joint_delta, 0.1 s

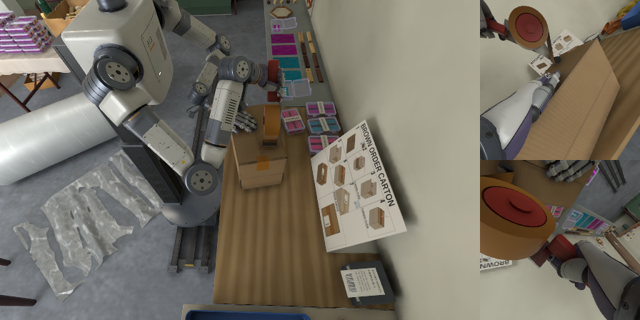R joints 40 26 -38 127 -148 81 82, 560 -64 1217, 99 7 -14, -15 69 -71, 0, tips 52 68 100, 16 34 80, 5 30 78, -8 26 76, -18 27 77. L joints 42 25 -102 124 -21 -81 84, 357 -43 955, 32 -14 -94, -85 39 -35, 30, tips 56 -104 74, 27 -145 95, 3 -154 101, -18 -144 98, -40 -123 85. Torso joints 853. Base. Camera 433 -711 1719, -5 56 -82, 100 3 -5

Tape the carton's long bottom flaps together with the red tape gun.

R518430446465435518521500t500519481i499501496m501500498r499499498l506498492 L503497505492532506494485t499500501i500508509m500506507r503503504l500500500 B500500500
